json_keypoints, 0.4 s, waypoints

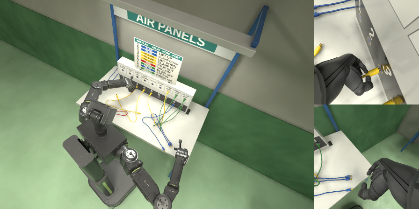R 392 -375 1048, 10 61 -78, 65 -64 -42, 14, tips 14 21 90, 14 58 91, 5 37 62, -9 34 56, -18 33 50. L 668 356 868, 64 -46 -62, 18 -69 70, 2, tips 14 -28 91, 15 -48 92, 6 -37 60, -9 -34 52, -18 -33 48. Base. Camera -119 -470 2212, 49 33 -81, 67 -74 10
{"right": {"points": [380.6, -448.9, 1142.3, 381.3, -364.5, 1055.3, 403.2, -386.1, 1041.1], "thumb": [14.3, 20.9, 90.0], "index": [14.1, 57.9, 91.4], "middle": [5.5, 36.7, 62.0], "ring": [-8.5, 34.0, 55.5], "little": [-17.6, 33.1, 49.8]}, "left": {"points": [592.0, 411.1, 942.4, 670.3, 348.0, 875.9, 666.4, 363.5, 860.4], "thumb": [14.5, -27.6, 90.7], "index": [15.3, -48.2, 91.9], "middle": [5.6, -36.8, 59.7], "ring": [-8.7, -33.8, 52.4], "little": [-17.7, -33.3, 47.7]}, "base": [0.0, 0.0, 0.000]}

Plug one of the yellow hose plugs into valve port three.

{"right": {"points": [380.7, -449.5, 1142.0, 381.4, -365.1, 1055.0, 403.3, -386.7, 1040.8], "thumb": [13.8, 20.3, 90.6], "index": [13.5, 58.0, 92.0], "middle": [5.5, 36.7, 62.1], "ring": [-8.6, 33.9, 54.9], "little": [-17.8, 33.1, 49.7]}, "left": {"points": [601.1, 411.1, 943.0, 678.8, 348.8, 875.3, 675.3, 362.8, 861.4], "thumb": [16.5, -45.6, 80.3], "index": [19.3, -30.6, 80.3], "middle": [5.6, -36.8, 57.0], "ring": [-8.7, -33.8, 49.8], "little": [-17.4, -33.8, 45.1]}}
